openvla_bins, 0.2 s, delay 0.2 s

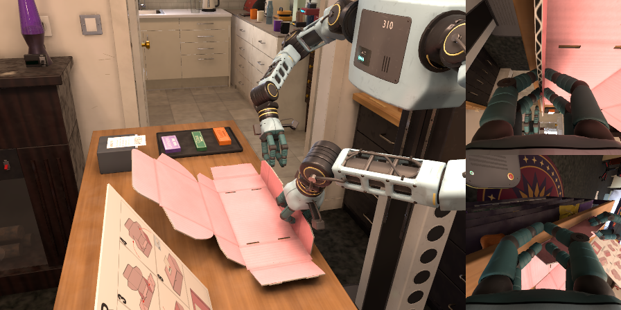R 131 22 1122, 15 96 -24, 18 -27 -95, 0, tips 19 -6 131, 19 8 132, -19 11 131, -19 -10 131. L 144 137 899, -11 55 83, -97 11 -20, 0, tips 18 6 129, 19 -6 130, -19 -7 130, -19 6 130. Base. Camera 570, 1 -89 -45

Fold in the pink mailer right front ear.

128 128 128 128 128 128 1 128 131 127 128 123 126 128 126 127 128 130 127 128 128 128 128 128 128 0 128 128 128 128 128 128 128 128 128 128 128 128 128 128 128
